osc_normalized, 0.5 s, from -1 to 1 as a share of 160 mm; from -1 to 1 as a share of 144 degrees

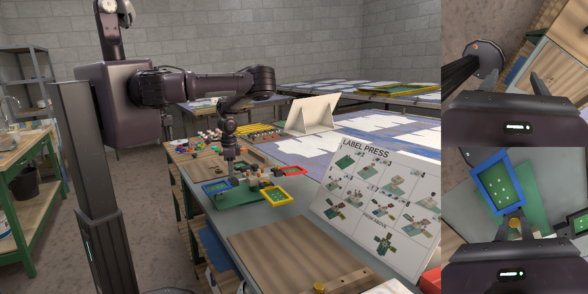R 401 -151 118, 0 0 -100, 71 71 0, 24. L 356 288 212, 0 0 -100, 100 5 0, 70. Base. Camera -350 -961 575, 63 72 -29, 73 -67 -9

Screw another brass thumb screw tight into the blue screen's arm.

[0.008, -0.001, -0.051, 0.002, -0.001, -0.217, 0.75, 0.000, 0.003, -0.001, 0.000, 0.000, 0.000, -0.28, 0.000, 0.000, 0.000]
